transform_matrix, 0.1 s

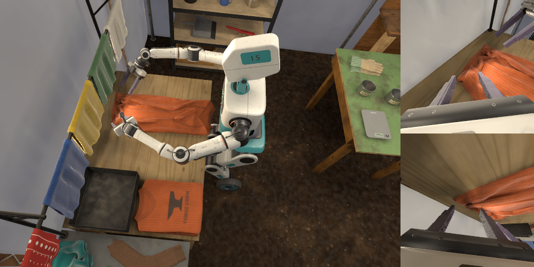R 754 -139 871, 46 58 -67, -76 65 4, 77. L 748 105 870, 53 -54 -66, -69 -73 4, 68. Base. Camera 264 866 2304, -1 -46 -89, -99 -9 6
right matrix: -0.456 -0.760 0.463 0.754 -0.493 0.649 0.580 -0.139 -0.741 0.037 -0.671 0.871; gripper: 0.077
left matrix: 0.496 -0.687 0.531 0.748 -0.433 -0.725 -0.535 0.105 0.753 0.036 -0.657 0.870; gripper: 0.068
base: 0.000 0.000 0.000

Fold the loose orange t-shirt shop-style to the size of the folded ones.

right matrix: -0.500 -0.706 0.502 0.765 -0.429 0.705 0.564 -0.133 -0.752 0.067 -0.656 0.863; gripper: 0.086
left matrix: 0.515 -0.674 0.529 0.755 -0.400 -0.735 -0.548 0.104 0.758 0.071 -0.648 0.862; gripper: 0.072
